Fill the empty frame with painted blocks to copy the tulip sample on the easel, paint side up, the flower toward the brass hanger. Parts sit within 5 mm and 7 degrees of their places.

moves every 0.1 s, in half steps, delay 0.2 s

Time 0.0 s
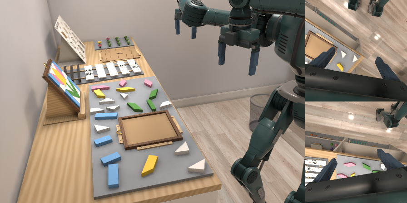C529 R536599604501600500557500418110e536557529 L561588461500600500558500418110e621538415

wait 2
R503498501502502499500
R505498504502504496500
R510496508506504494500
R514494510509506492500e496520500
R519490511510510489500e493530500
R522488512513512487500e494530502
R524486515516514485500e494536502
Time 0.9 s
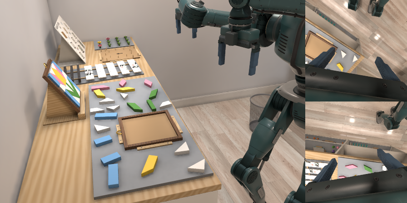C529 R538597605505600505554501416110e535560529 L561588461500600500558500418110e621538415

R526482514518516484500e494540502
R529476515521518482500e493548504
R530472514523520481500e494550506
R534468512527522478500e494554506
R531464508531522478500e498558508
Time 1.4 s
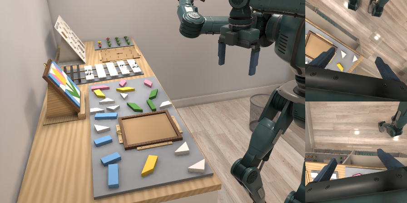C529 R545592609522596519542508410110e533571530 L561588461500600500558500418110e621538415

R529458505534524476500e500566512
R528454499537526476500e502570515
R526452493540526477500e506570513
R524448485545526478500e510574515
R518446477550528478500e514578522
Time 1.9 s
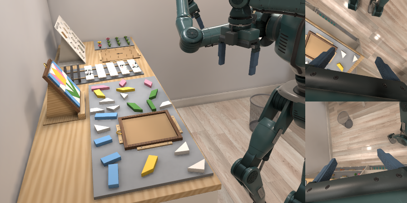C529 R553581610546580538525530408110e534589532 L561588461500600500558500418110e621538415

R513446468554528480500e519580526
R509448459558526480500e524580530
R504452447560524478500e529580531
R502454437563524476500e534580538
R503456422565524475500e537576547
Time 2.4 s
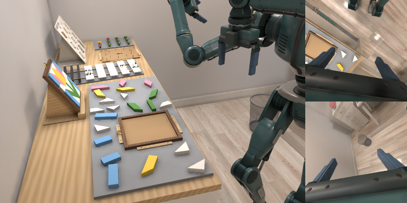C529 R557567601570545555514567427110e539609539 L561588461500600500558500418110e621538415

R507458403566530470500e541570557
R511462379565540464500e544562565
R511472365557550463500e539548568
R508486360547558470500e531530568
R503502356538562478500e524516563
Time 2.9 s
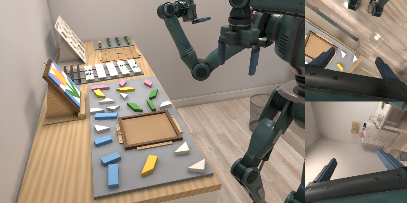C529 R558557576589492544523593472110e550626554 L561588461500600500558500418110e621538415

R496520356534564490500e516506559
R490538354532562501500e508498554
R487552354530558514500e500486548
R491566352532550527500e489474538
R498572359533538541500e475460528
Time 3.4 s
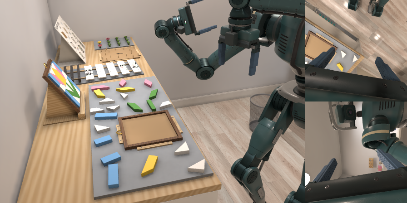C529 R558561542596474492525596489110e554629566 L561588461500600500558500418110e621538415

R508568374530524547500e464450514
R517558397525514550500e458442505
R520552416521506551500e460440500
R518550432520504549500e461438499
R511552443520502549500e465438501
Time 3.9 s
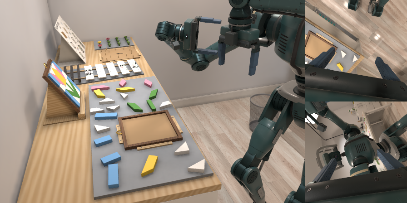C529 R559580506591518463487598515110e545616571 L561588461500600500558500418110e621538415

R503556456517502549500e469438500
R495558465514500548500e475438506
R487560475513500546500e479440508
R479558485513500546500e483442511
R472556494512500545500e487446513
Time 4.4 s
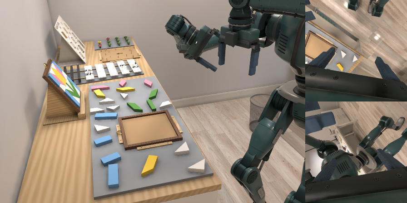C529 R560595494575559470448580531110e538600572 L561588461500600500558500418110e621538415

R468554502512498542500e491448515
R463550509513498539500e494456513
R461546513512498537500e496454512
R459544517510498534500e499458517
R456540521510498531500e501462516
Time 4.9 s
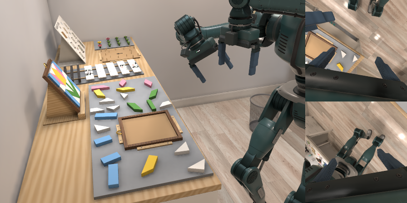C529 R553608493550584479425554537110e536590574 L561588461500600500558500418110e621538415

R458534524509496530500e502468515
R461530525510496527500e504472517
R462526526509496525500e504474514
R462522526510496522500e504478514
R467520526508498521500e504478514
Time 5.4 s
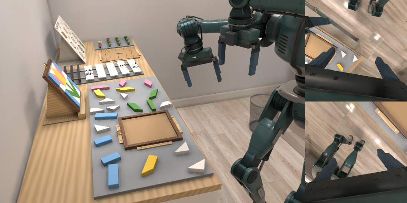C529 R541619500523597490411525538110e536579579 L561588461500600500558500418110e621538415

R470516524506498517500e505480511
R473514522505498516500e503486512
R477510519506496513500e505488508
R480510517506496510500e505486508
R484508515504498510500e504486507
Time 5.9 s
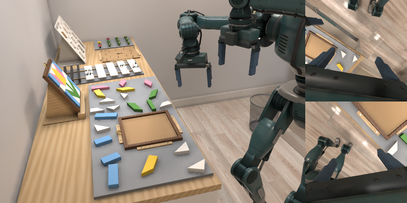C529 R534623506508600496408509537110e537576582 L561588461500600500558500418110e621538415

R487506513503500508500
R491504508503500505500
R494502506502498503500
hold
hold
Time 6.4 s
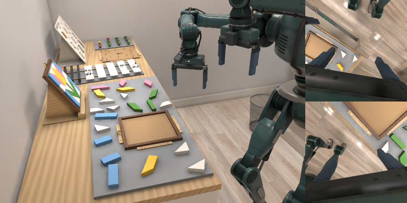C529 R530625509501600500407501536110e538573584 L561588461500600500558500418110e621538415

hold
B504500496
B514500485
B528500470
B542499456
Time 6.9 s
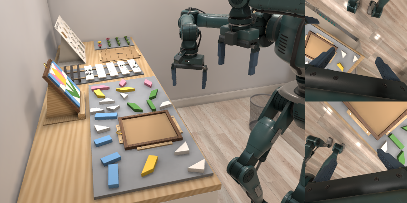C529 R529625510500600500407500536110e538573584 L560588461500600500557500418110e620538415

B553498445
R497502499 B559497438
B563497434
B562497434
B559497438
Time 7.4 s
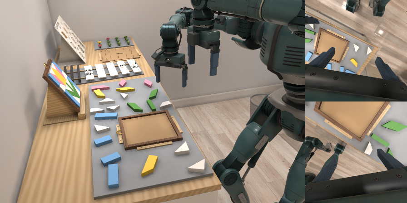C529 R507625521500600500416500554110e531573592 L527588467500600500539500408110e576538409

B551497446
B541498457
B528499470
B514500485
hold
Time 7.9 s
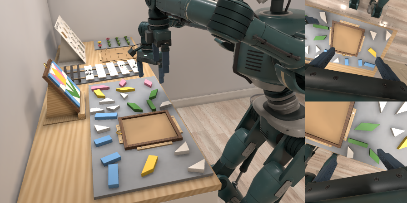C529 R489626535500600500427500569110e526573600 L499589478500600500522500402110e537538412

hold
hold
hold
hold
hold
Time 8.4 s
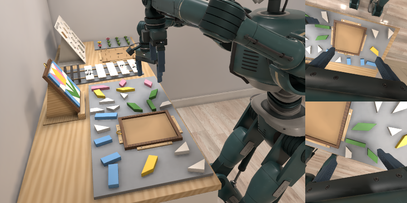C529 R489625535500600500428500569110e526573600 L499588478500600500521500402110e536538412

R490504485500502500500 L500518488500492500500
R477512467500504500460 L497540476500482500460
R462520444498508501460 L492570458500470500460
R450526425499512503460 L491590444500460500460
R439532408499514503460 L491610430500450500460
